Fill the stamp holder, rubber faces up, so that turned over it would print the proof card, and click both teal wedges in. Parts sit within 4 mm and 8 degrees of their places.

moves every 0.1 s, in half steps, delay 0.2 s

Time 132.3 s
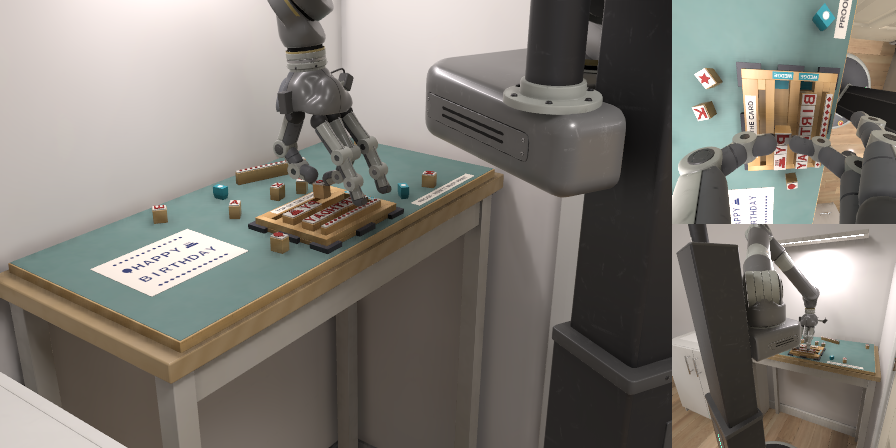C523 R490611557509599493578488438014t500479658i530596676m500517660r470595676e489470495

R500522500496498495500
R498524501
R498518499
R499508498501500504500
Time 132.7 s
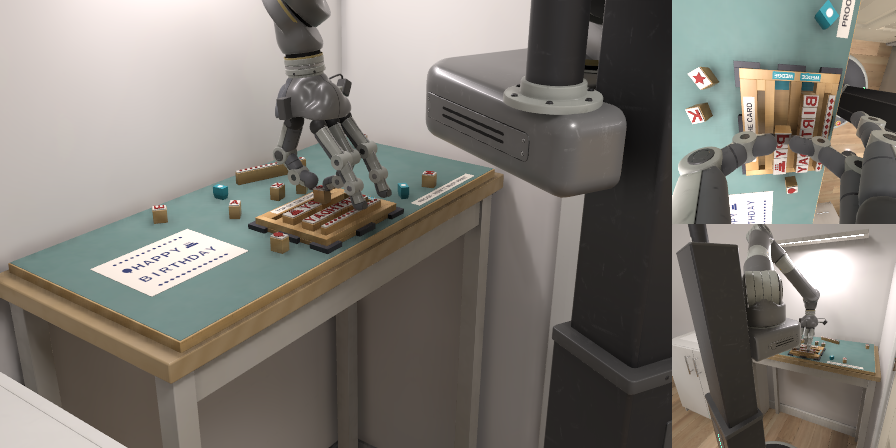C523 R490615557512599491578485439014t500479658i530596676m500517660r470595676e487474496

R502504499504500507500
R501504498507500510500
R501504496510500512500
R501504496
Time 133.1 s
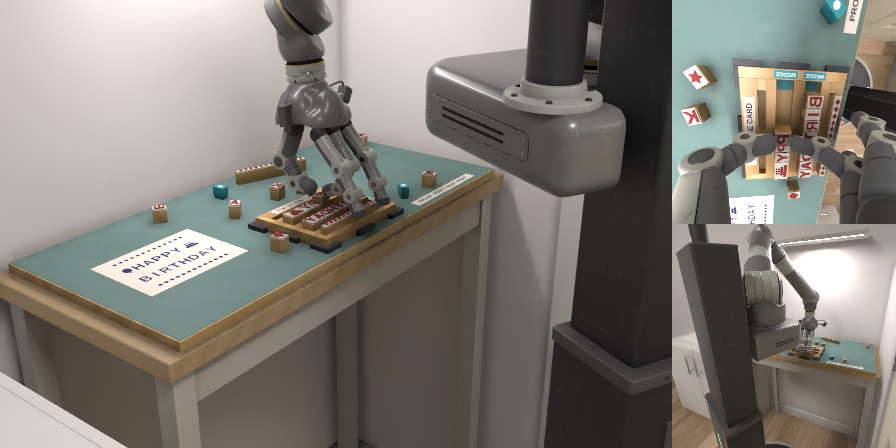C523 R490617557508599493578489439014t500479658i530596676m500517660r470595676e488473497

R499506498t500504498m500494498r500499500
R500506500t500501499m500498499r500499500
R500504500t500499500m500501500r500501500
R500502500t500497500m500502500r500501500
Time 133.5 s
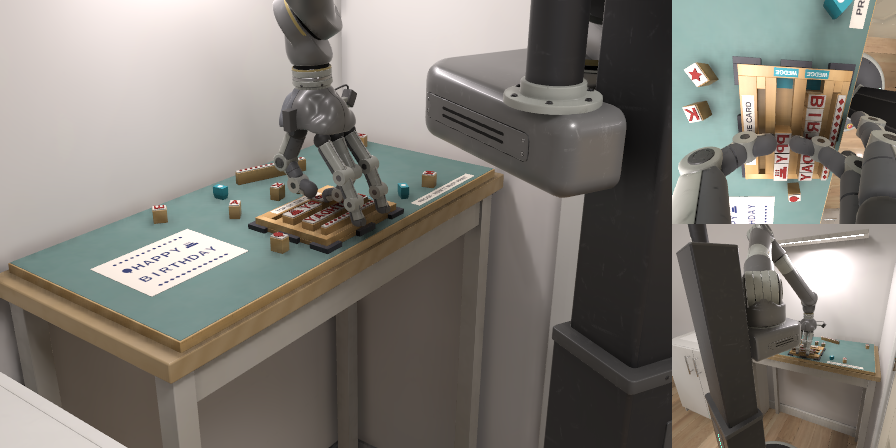C523 R489618556504600497579495438014t500479658i530596676m500517661r470595676e489471497

R500502500m500503500
Rt500499500i500511495m500503500r500511494
Ri500520489r500517491
Ri500520488r500522486
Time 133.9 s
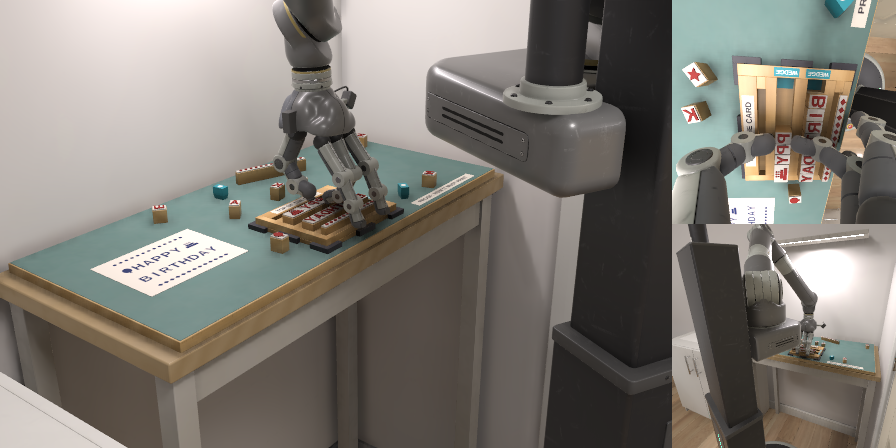C523 R489618556504600497579495438018t500477658i530596675m500519661r470596676e489471497

R500494500i500515489
R500486500501502502500t500497500i500511491m500503500r500510491
R492478500501508502500r500511491
R478474502500516500500i500505496
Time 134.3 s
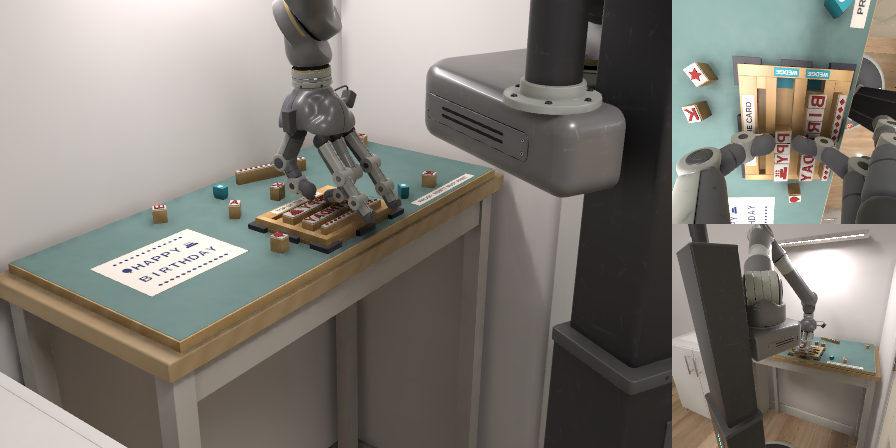C523 R489617556504600497578495438020t500477658i530619661m500521661r470615665e489470497

R447478505499538498500
R419484509498560499500r500504496
R399492511498574499500
R393500513498580499500r500502498
